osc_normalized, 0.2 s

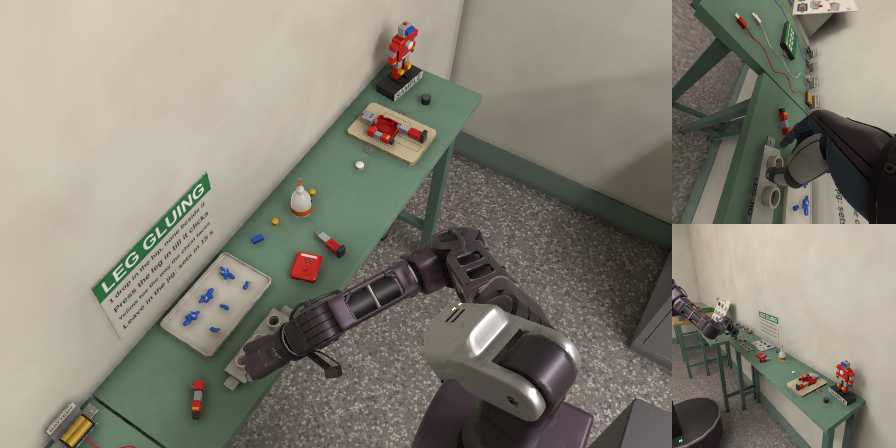R 438 -115 77, 29 -23 -93, 54 84 -4, 18, tips 13 18 105, 13 61 106, 5 36 63, -8 33 55, -18 33 50. Base. Camera 87 267 1228, 27 -51 -81, -88 -47 0

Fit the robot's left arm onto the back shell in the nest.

[0.002, -0.003, -0.001, 0.000, 0.000, 0.000, 0.55, 0.000, 0.000, 0.000, 0.000, 0.000, 0.000, 0.000, 0.000, 0.000, 0.000, 0.000, 0.000, 0.000, 0.000, 0.000, -0.026, 0.187, 0.000]
